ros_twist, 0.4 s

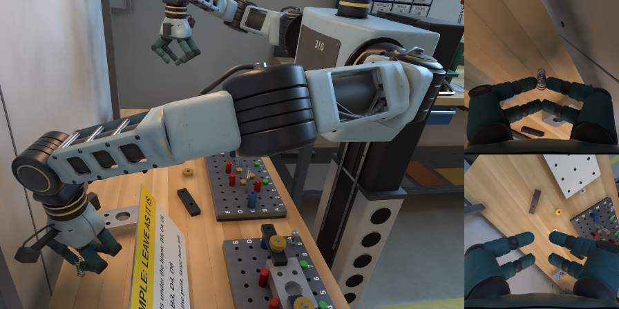R 402 -300 251, 0 0 -100, -82 58 0, 17, tips 19 -17 109, 19 17 109, -19 17 109, -19 -17 109. L 572 233 47, -9 -11 -99, 80 -59 0, 7, tips 19 11 109, 19 -12 109, -19 -6 108, -19 6 108. Base. Camera 438 671 516, -20 -84 -50, -98 18 9

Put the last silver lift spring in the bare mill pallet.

right_twist: {linear: {x: 0.000, y: 0.000, z: 0.000}, angular: {x: 0.00, y: 0.00, z: 0.00}}
right_gripper: {position: 0.018}
right_thumb: {thumb_x: 0.000, thumb_y: 0.000, thumb_z: 0.000}
right_index: {index_x: 0.000, index_y: 0.000, index_z: 0.000}
right_middle: {middle_x: 0.000, middle_y: 0.000, middle_z: 0.000}
right_ring: {ring_x: 0.000, ring_y: 0.000, ring_z: 0.000}
left_twist: {linear: {x: 0.000, y: -0.001, z: 0.031}, angular: {x: 0.00, y: 0.00, z: 0.00}}
left_gripper: {position: 0.000}
left_thumb: {thumb_x: 0.000, thumb_y: 0.000, thumb_z: 0.000}
left_index: {index_x: 0.000, index_y: 0.000, index_z: 0.000}
left_middle: {middle_x: 0.000, middle_y: 0.000, middle_z: 0.000}
left_ring: {ring_x: 0.000, ring_y: 0.000, ring_z: 0.000}
cmd_vel: {linear: {x: 0.000, y: 0.000}, angular: {z: 0.000}}
